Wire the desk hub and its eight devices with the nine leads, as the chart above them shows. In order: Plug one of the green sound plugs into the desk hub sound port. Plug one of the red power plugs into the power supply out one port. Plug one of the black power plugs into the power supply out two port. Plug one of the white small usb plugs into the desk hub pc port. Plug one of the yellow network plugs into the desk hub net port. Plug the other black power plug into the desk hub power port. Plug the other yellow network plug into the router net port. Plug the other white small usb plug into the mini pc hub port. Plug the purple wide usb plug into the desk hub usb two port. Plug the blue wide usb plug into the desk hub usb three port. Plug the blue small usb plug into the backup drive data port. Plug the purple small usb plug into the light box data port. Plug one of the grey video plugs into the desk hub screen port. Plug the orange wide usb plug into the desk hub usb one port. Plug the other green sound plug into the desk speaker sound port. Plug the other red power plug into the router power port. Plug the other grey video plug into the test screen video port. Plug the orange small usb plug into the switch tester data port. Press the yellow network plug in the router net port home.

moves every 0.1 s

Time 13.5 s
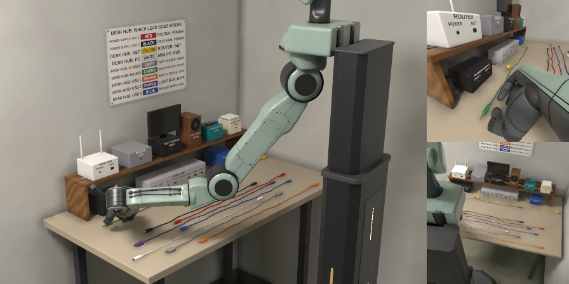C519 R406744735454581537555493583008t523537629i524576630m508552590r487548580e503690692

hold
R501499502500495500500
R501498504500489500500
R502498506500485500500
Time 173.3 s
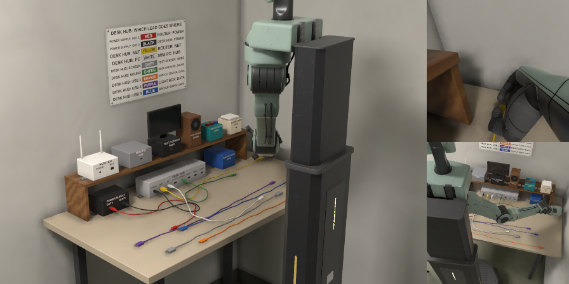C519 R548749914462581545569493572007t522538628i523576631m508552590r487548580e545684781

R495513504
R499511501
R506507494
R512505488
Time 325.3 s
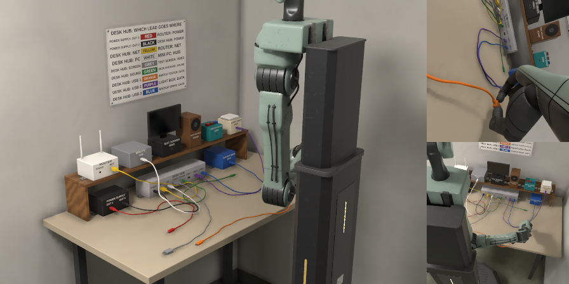C519 R566740830512582556405494529002t521540628i524570631m508554575r487552567e551709718

R450492494499481501500t504522487i505479486
R449491494499481501500
R450491495499482502500
R450492496499482502500
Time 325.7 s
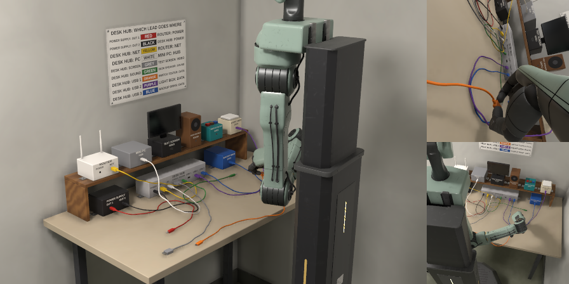C519 R543736827496583556400493502002t521540628i524570631m508554575r487552567e549709719

R450494497499481501500
R451497498499481501500
R452500500499481501500
R453502503500481501500
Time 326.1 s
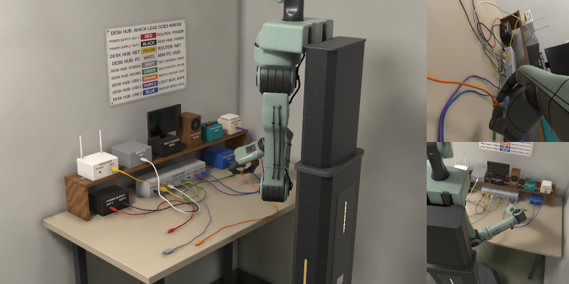C519 R521735826481583552404493475002t522540629i524570631m508554575r487552567e548708726

R454505505500481501500
R454506506499482501500
R453506505499482501500
R454506505499481501500
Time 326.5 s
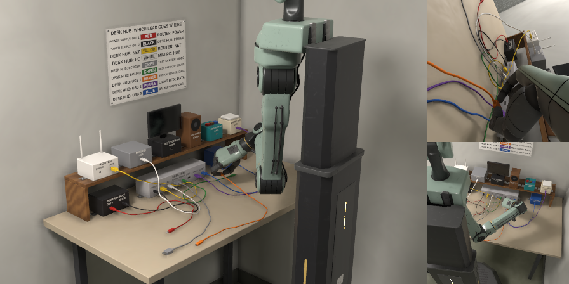C519 R500738827467584544414493449002t522540629i524570631m508554575r487552567e545706737

R454506506499482500500
R457508509499485500500
R463512512500489501500
R472513513500493501500
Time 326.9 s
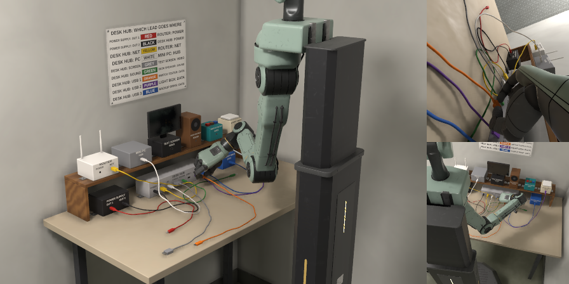C519 R483741830459584535427492432002t522540629i524570631m508554575r487552567e539701751

R480513513
R488510510
R495504505
hold
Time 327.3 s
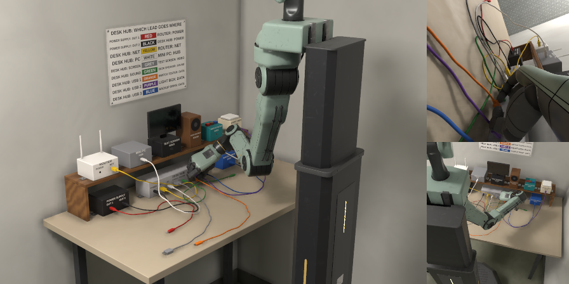C519 R475746834457584533430492429002t522540629i524570631m508554575r487552567e536697757

Rt503519489i504482489
Rt502515492i503486492m500501498r499501499
R499501501t502510494i502490494
R497501502501499500500t502510495i502490495m500500499r500500499
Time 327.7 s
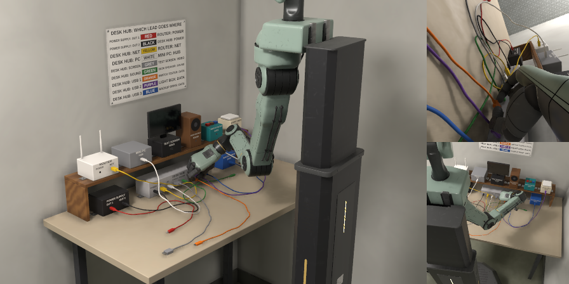C519 R474746834457584533430492429003t522540628i525570631m508555574r486553566e536697757

R496500503m500499501r500499500
R496500503
R497500503
R498500502
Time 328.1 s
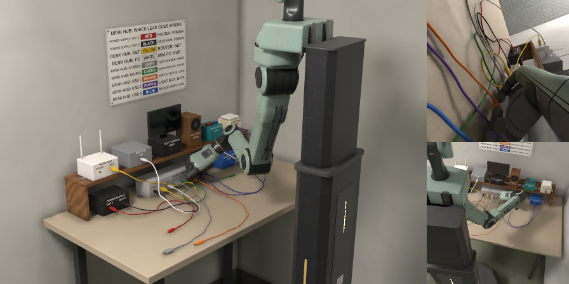C519 R473746836456583533431492428003t522540628i525570631m508554575r486552566e535697758

R498500502t501513494i502488493m500500501r500500501
R497500503500499501500t502515493i503486492
R497500504t502517491i503484490
R497500503500499500500t502515493i502486492
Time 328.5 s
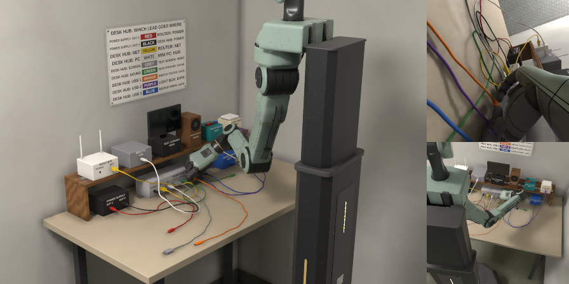C519 R472746837455583533431492428002t522540628i528569631m508554576r486552567e535696760

R497501502t502517491i500485490
R496501503t502519489i500483489
R496500504t503521488i503480488
R496500504500500500500t503523487i504479487
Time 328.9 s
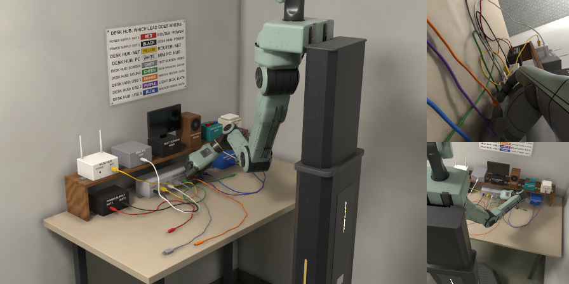C519 R472746837455583533432492427003t522540628i524570630m508554576r486552567e534695760

hold
hold
hold
hold
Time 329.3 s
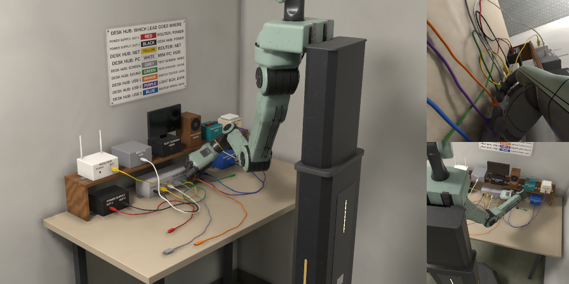C519 R471745837455583532432492427002t523540628i526570630m508554576r486552567e534695761

R496500503
R496500504501499500500
R495500505501498501500
R494500506
